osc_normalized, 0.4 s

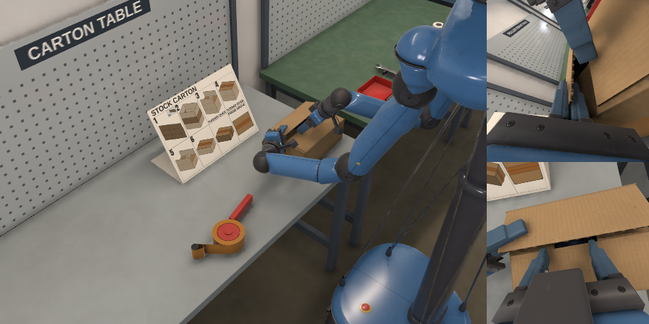R 518 35 122, 57 0 -82, 0 -100 0, 70. L 572 111 121, 33 -94 -11, -31 0 -95, 7. Base. Camera -327 1316 1348, 50 -54 -68, -75 -66 -2

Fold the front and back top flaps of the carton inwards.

[0.000, 0.002, 0.006, 0.000, 0.000, 0.000, -0.49, 0.024, -0.003, 0.052, 0.000, 0.261, 0.000, 0.34, 0.000, 0.000, 0.000]
